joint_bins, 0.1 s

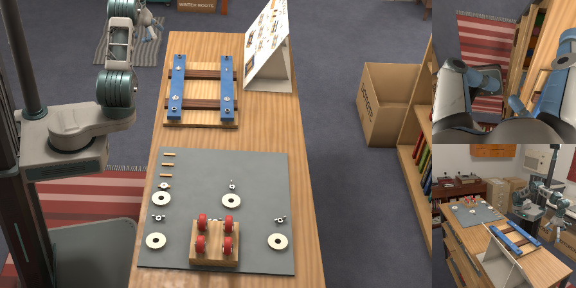R joints -7 -67 43 60 -4 78 129, 350 490 106, -2 -3 -100, 63 -78 0, 28, tips 0 -23 127, 124 0 138, 0 24 128, -124 0 138. Torso joints 588. Base. Camera 188 -1467 1308, 18 72 -67, 97 -22 2

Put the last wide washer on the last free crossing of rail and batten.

128 127 128 128 129 128 128 45 128 128 128 128 128 128 128 128 128 128 128 128 128 133 128 118
